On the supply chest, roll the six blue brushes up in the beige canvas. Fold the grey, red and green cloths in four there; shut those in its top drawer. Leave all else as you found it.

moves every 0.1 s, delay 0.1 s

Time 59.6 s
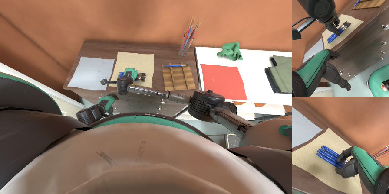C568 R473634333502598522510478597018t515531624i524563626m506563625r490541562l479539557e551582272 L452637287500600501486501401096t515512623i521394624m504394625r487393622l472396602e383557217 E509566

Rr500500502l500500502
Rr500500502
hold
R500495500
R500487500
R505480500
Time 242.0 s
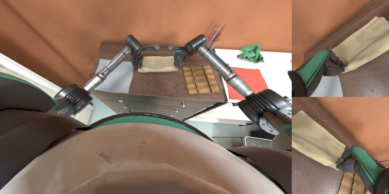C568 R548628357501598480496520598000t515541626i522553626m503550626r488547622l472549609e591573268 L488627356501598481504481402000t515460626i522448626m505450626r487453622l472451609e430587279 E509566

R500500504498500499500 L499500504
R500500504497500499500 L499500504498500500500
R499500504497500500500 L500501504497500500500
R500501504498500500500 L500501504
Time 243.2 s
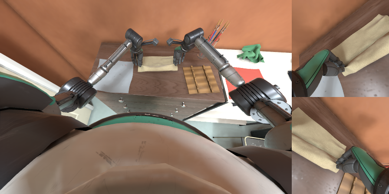C568 R548630361501595469496531595000t515541626i522553626m503550626r488547622l472549609e583570276 L488629361501595469504469405000t515460626i522448626m505450626r487453622l472451609e435583285 E509566

hold
hold
hold
L500500500
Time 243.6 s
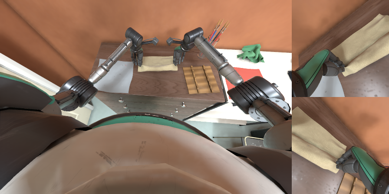C568 R548630362501595468495532595000t515541626i522553626m503550626r488547622l472549609e582570276 L488629362501595468504468405000t515460626i522448626m505450626r487453622l472451609e436583286 E509566

hold
R500500501 L500500501499500500500
R500500503498500499500 L500501503498500500500
R500500504497500499500 L499501504498500500500
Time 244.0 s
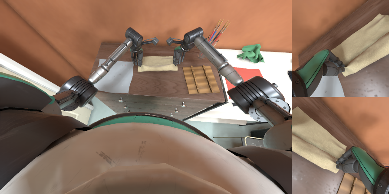C568 R548630362501595468496532595000t515541626i522553626m503550626r488547622l472549609e582570277 L488629362501595468504468405000t515460626i522448626m505450626r487453622l472451609e436583286 E509566

R500501505497501500500 L499501505498500500500
R500501505498501500500 L500501505497500500500
R500500505498500500500 L500501505
R501501504498500500500 L500501505498500500500
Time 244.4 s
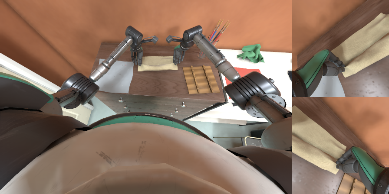C568 R548631364502593464496536593000t515541626i522553626m503550626r488547622l472549609e578567280 L488630364501593464504464407000t515460626i522448626m505450626r487453622l472451609e439581289 E509566

R501501504498500500500 L499501505497500500500
R500501505498500500500 L499501505497499500500
R500502505497500499500 L500502505498499500500
R500502505497500499500 L501502504498500500500
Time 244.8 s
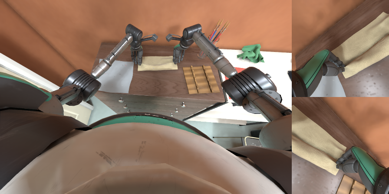C568 R548631366501592461496539592000t515541626i522553626m503550626r488547622l472549609e575566283 L487631366502592460505460408000t515460626i522448626m505450626r487453622l472451609e440579291 E509566

R500501505498500500500 L500502504498501500500
R500501505498500500500 L499502505498500500500
R500502505498500500500 L499502505497500500500
R500503505498500500500 L500502504497500500500
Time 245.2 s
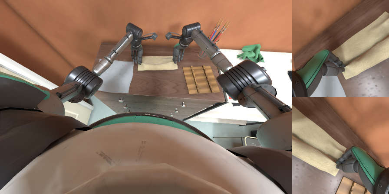C568 R548632368502590457496543590000t515541626i522553626m503550626r488547622l472549609e570563286 L487632368502591458504458410000t515460626i522448626m505450626r487453622l472451609e443577293 E509566

R500502506498500500500 L500502505498500500500
R499503505497500499500 L500503505498500500500
R499503505 L500502505498500500500
R500501503499500500500e472478511 L500502504498500500500
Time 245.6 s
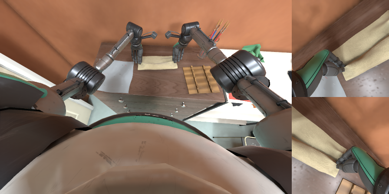C568 R548633370502589454497546589000t515541626i522553626m503550626r488547622l472549609e562557291 L487633370502589454504454411000t515460626i522448626m505450626r487453622l472451609e445574296 E509566

R501500501499500500500e482484507
Re494494502
hold
R500499500
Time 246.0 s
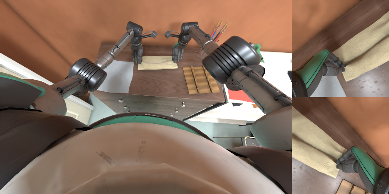C568 R548634371502588452497548588000t515541626i522553626m503550626r488547622l472549609e554551293 L487633370502588452504452412000t515460626i522448626m505450626r487453622l472451609e447573297 E509566

hold
hold
hold
L500501501
L500503502
